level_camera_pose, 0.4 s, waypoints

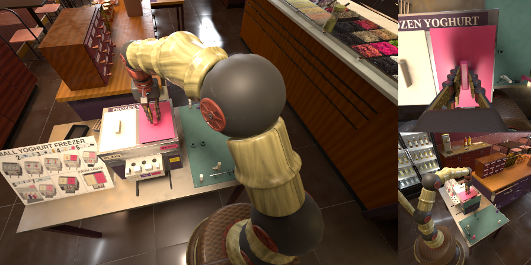R -189 560 483, 0 100 0, 98 0 21, 17. Base. Camera 887, 0 81 58, 100 0 0
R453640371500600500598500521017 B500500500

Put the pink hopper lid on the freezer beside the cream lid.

R453642371500600499598500521000
